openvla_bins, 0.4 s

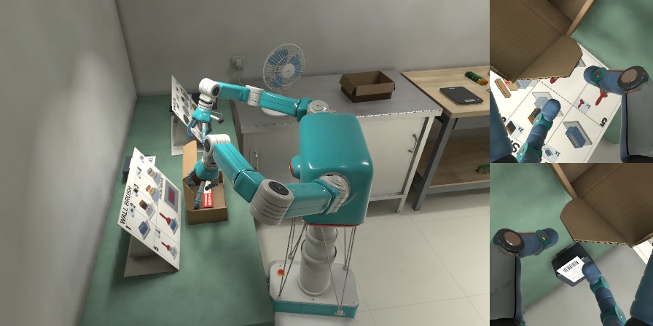R -206 -118 1503, -29 89 36, -89 -11 -44, 36, tips 0 -25 123, 96 0 109, 0 24 123, -92 0 112. L -159 81 1233, -34 64 69, 94 29 19, 35, tips 0 24 123, 96 0 109, 0 -25 123, -96 0 108. Base. Camera 1045, -2 -80 -60

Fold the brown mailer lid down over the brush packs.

110 120 114 143 87 100 73 128 128 128 128 128 128 128 128 128 128 128 128 109 115 120 113 169 156 72 128 128 128 128 128 128 128 128 128 128 128 128 128 128 128
